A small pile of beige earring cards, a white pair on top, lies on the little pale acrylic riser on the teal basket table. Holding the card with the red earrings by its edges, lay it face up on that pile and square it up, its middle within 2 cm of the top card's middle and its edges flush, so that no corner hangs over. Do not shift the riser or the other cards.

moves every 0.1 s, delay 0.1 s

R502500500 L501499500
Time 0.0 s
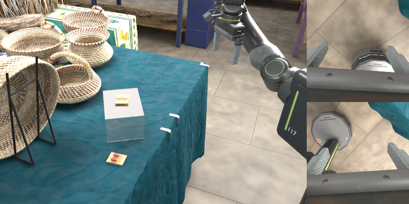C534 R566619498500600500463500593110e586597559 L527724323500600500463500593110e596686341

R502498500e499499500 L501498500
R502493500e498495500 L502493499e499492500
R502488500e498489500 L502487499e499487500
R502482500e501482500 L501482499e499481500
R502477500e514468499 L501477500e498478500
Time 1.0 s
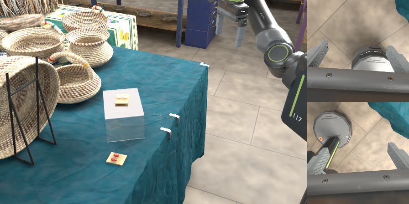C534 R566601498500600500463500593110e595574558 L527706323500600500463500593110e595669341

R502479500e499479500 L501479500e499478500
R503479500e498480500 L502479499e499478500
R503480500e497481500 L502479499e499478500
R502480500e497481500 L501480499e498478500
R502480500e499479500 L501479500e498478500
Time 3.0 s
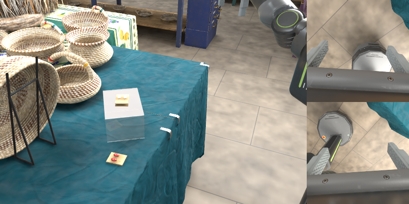C534 R563577497499600499465501594110e587554559 L526682323500600500463500593110e596643342

R478497496494508505500e474519498
R468497495492510505500e473520496
R461498494491514505500e472522495
R455499492489517506500e469525492
R450500491487519506500
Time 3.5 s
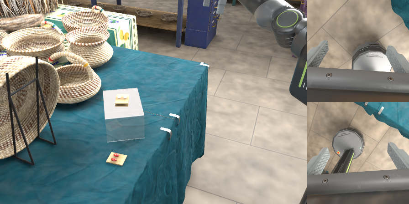C534 R543576494487598484487514598110e573565557 L526682323500600500463500593110e596643342

R445502491487522504500
R441506491486525502500
R437512490485527500500
R436518490485529498500
R436525489486531496500
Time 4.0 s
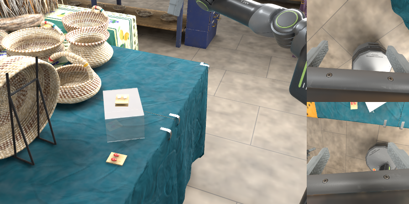C534 R510581490475591468532539586110e554584547 L526682323500600500463500593110e596643341

R438533488488532494500
R442542486490533491500
R447549484491533489500
R454556482493532488500
R462561480496531487500
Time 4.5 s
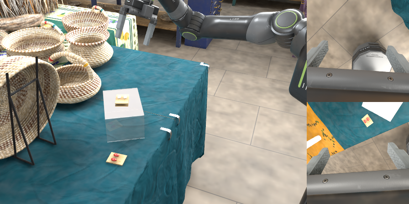C534 R478606482472590467581540542110e539607527 L527682322500600500463500593110e596644341

R471565477499529486500
R481566475502527486500
R490564474504525487500
R497561474505522488500
R503556475507519489500
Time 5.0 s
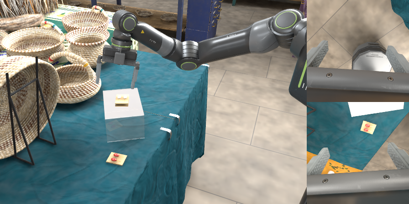C534 R467641469484597481599515497110e536625502 L527682322500600500463500593110e596644342

R507550476508516491500
R510543478507513492500
R512536481506511493500
R512528484506509495500
R510520488505506497500
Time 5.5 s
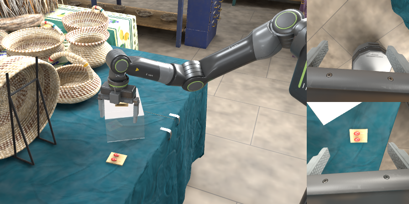C534 R471665458497600496597502474110e538634485 L527682322500600500463500593110e596644342

R507513492503503498500
R504506496502502499500
R503501499
hold
hold
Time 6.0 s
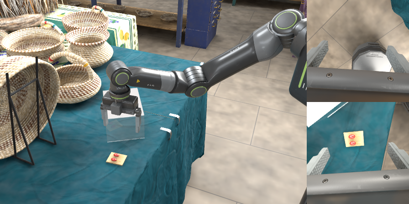C534 R473668456499600500596501471110e539636482 L527682322500600500463500593110e596644342

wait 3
R502498500
R503497500
hold
R502499500
hold
R500501499500500500478
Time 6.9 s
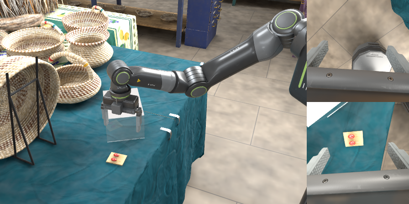C534 R473668456499600500596501471110e539636482 L527682322500600500463500593110e596644342

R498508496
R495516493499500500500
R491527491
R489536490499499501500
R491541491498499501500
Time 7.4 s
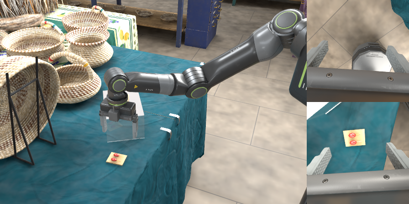C534 R470678453500600499596500471090e539634477 L527682322500600500463500593110e596644342

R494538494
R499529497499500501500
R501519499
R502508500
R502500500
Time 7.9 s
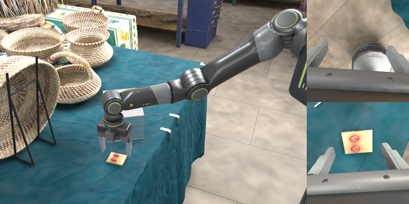C534 R467695450499600497596500472088e538633473 L527682322500600500463500593110e596644342

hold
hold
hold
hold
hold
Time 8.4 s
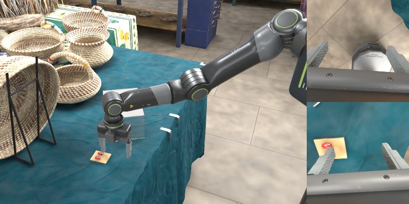C534 R467695450499600497596500472088e538633473 L527682322500600500463500593110e596644342

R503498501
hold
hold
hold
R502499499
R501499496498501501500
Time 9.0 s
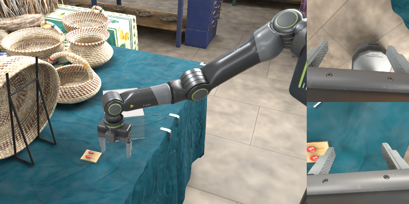C534 R467695450499600497596500472088e538633473 L527682322500600500463500593110e596644342

R499498490494503502500
R496497483491504504500
R494496477488506505500
R492495470485508506500
R490491465482511506500
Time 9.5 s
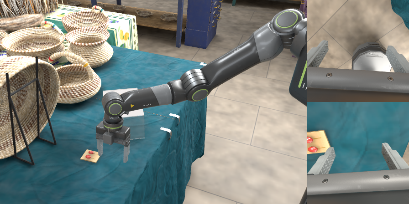C534 R463694441492598482593501464088e539634473 L527682322500600500463500593110e596644342

R488486461478513506500
R486481458474515506500
R485475457471517505500
R483467457468519503500
R481460460465522501500
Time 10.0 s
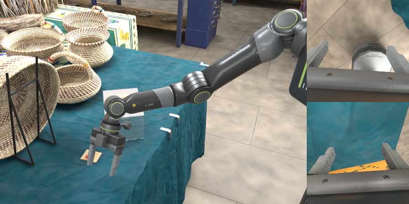C534 R456686421474582449582490444088e540636472 L527682322500600500463500593110e596644342

R479454466462524499500
R478449475460525497500
R477447485457526494500
R477447495455527490500
R477451506454527487500
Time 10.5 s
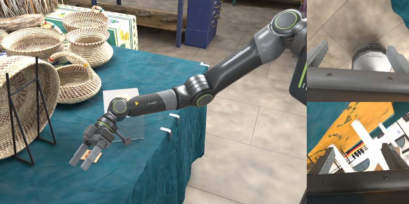C534 R441659405442529424546435440088e543640472 L527682322500600500463500593110e596644342

R478457517453527485500
R480466528452526483500
R482477535452525480500
R486490539453525478500
R491502540454524477500
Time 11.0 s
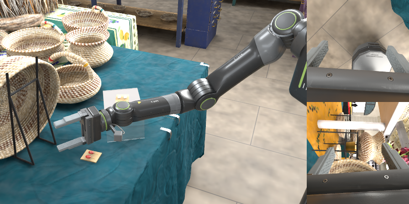C534 R428642418412495452502400508088e546643471 L527682322500600500463500593110e596644342

R496513540455523476500
R499521538457524475500
R502527535462524475500
R504529530468523476500
R506530524473521477500
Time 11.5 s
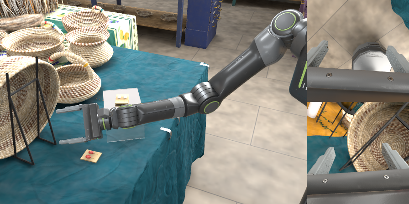C534 R426653438402517493485442580088e548645470 L527682322500600500463500593110e596644342

R510529518477520479500
R514528513479519480500
R517526508482517481500
R519523505485514482500
R519520503487512484500
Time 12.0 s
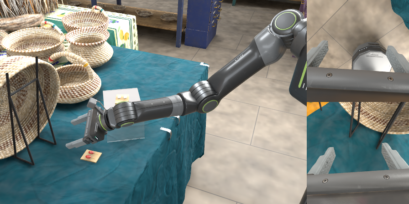C534 R432670445417554512503484599088e546642468 L527682322500600500463500593110e596644342

R517515501489511487500
R516512500491509489500
R514509499493506491500
R510506499496504493500
R506502500498503496500
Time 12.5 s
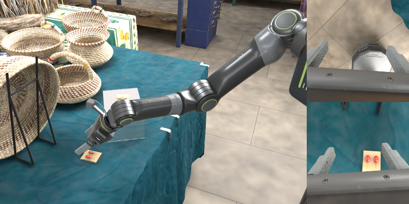C534 R439677445431572513517499598088e545641467 L527682322500600500463500593110e596644342

R504500500
hold
hold
hold
R504508506499502496488
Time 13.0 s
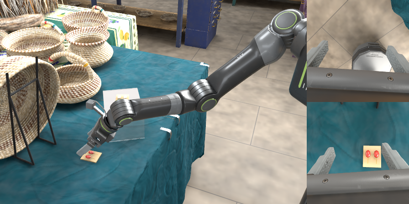C534 R441678445434574513520500598088e545641467 L527682322500600500463500593110e596644342

R507517511498504491500
R510524514497505487500
R511528516496505486500
R510531514496504488500
R507529509497503492500
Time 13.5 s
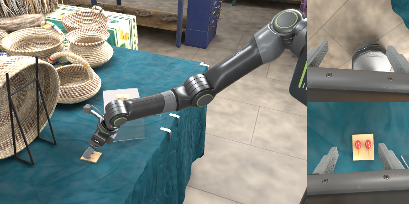C534 R444692452453587513528501596076e540635468 L527682322500600500463500593110e596644342

R505522505499502496500
R504513502
R504504501
hold
R505497502
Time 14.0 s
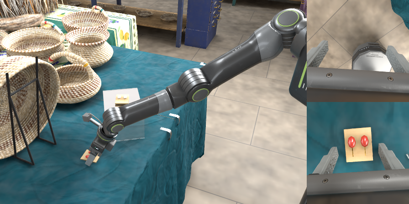C534 R445700453456589513530500596076e537629465 L527682322500600500463500593110e596644342

hold
hold
hold
hold
R504498500500500500488
R505499501500500500470
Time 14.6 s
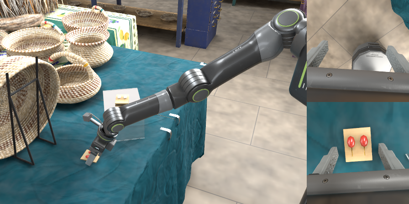C534 R445700453457589513530500595076e537629465 L527682322500600500463500593110e596644342

hold
hold
hold
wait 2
R504496500
R504491501
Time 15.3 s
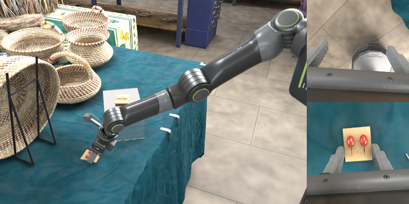C534 R445701453457589513530500596051e537629465 L527682322500600500463500593110e596644342

R505484501
R504476501500497500500
R503471501500494500500
R503474501500494500500
R502481500500496500500
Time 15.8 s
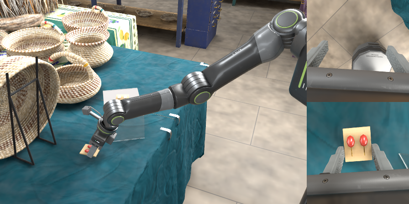C534 R445690453456589511524500597051e540636471 L527682322500600500463500593110e596644342

R502490500500498500500
hold
R502499500
hold
R502497500500499500500
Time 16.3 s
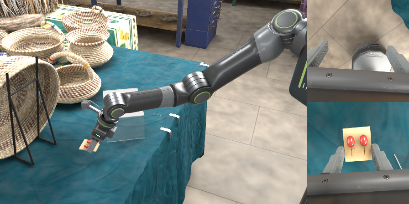C534 R445687453456589510521500598051e540636471 L527682322500600500463500593110e596644342

R502489500500494500500
R502480500500488501500
R503474500500484500500
R503472501500482500500
R503471503500482500500
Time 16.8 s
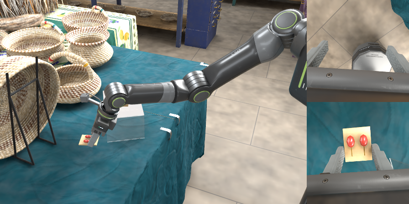C534 R446676453454589499498500600051e540637477 L527682322500600500463500593110e596644342

R504472505500482500500
R506473508500482500500
R507474510500482500500
R508476513500481500500
R509478515500481500500
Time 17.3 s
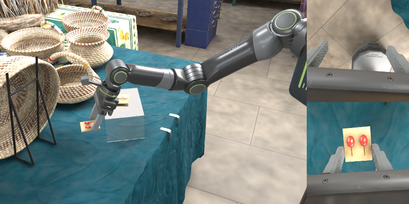C534 R448662457457589484464499593051e539635489 L527682322500600500463500593110e596644342

R510481518499482500500
R511484520499482500500
R513488522500482500500
R513490523500482500500
R513492524500482500500
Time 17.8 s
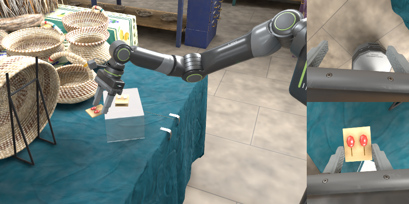C534 R454655469465589470434500575051e540631504 L527682323500600500463500593110e596644342

R513495525500482500500
R513497525500482500500
R514499525500481500500
R514500525500481500500
R514500525501482500500
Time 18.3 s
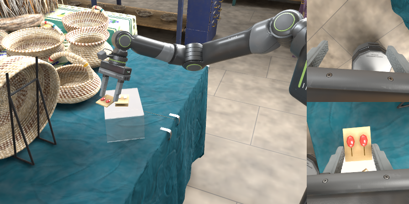C534 R461654483478589459412500547051e543627517 L527682323500600500463500593110e596644342

R514500525501482500500
R514500525500482500500
R514500525500482500500
R514500525500482500500
R513500523500484500500
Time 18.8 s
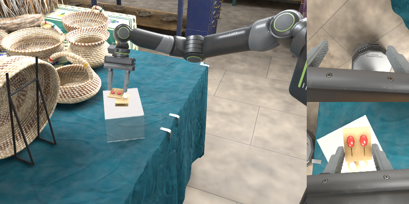C534 R468655497493589454401500514051e544621524 L527682323500600500463500593110e596644341

R512500519501486500500
R508499510501492500500
hold
hold
R502499499
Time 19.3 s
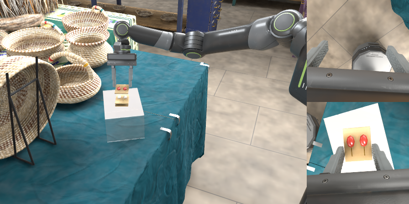C534 R470655502499589454400500501051e544619525 L527682323500600500463500593110e596644341

hold
hold
R502499499
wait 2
R502499499
hold
R502502501500499500500
R501508502
R500514503
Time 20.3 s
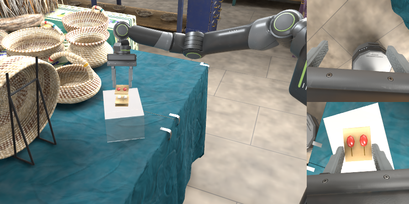C534 R470656502500589454400500500051e543620525 L527682323500600500463500593110e596644341

R500518503
R501517502
R502511501
R502505500
hold
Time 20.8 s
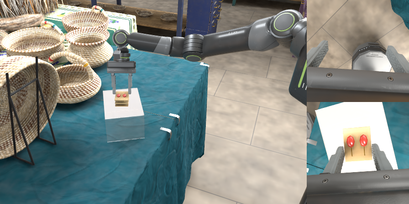C534 R470665504500589454400500500051e543622523 L527682323500600500463500593110e596644341

hold
hold
R502499499500499500519
hold
hold
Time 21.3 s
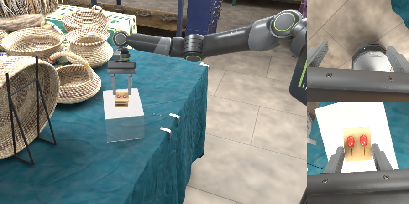C534 R470665504500589454400500499051e543622523 L527682323500600500463500593110e596644341

hold
hold
hold
R503494499500501501510
R503486499
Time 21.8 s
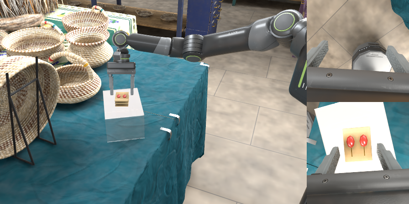C534 R470664504500589454400500500081e543622523 L527682323500600500463500593110e596644341

R505475500500500500510
R509464499
R514459497500500500510
R520460497
R521467497500500500509
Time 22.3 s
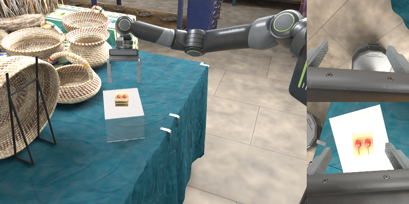C534 R474649503500589455400500500101e545618528 L527682323500600500463500593110e596644341

R518476497
R512486498
hold
hold
R502499499
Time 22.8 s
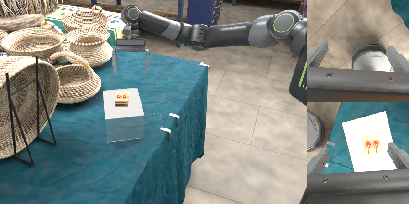C534 R479640502500589455400500500110e549616535 L527682323500600500463500593110e596644341

hold
hold
hold
hold
hold
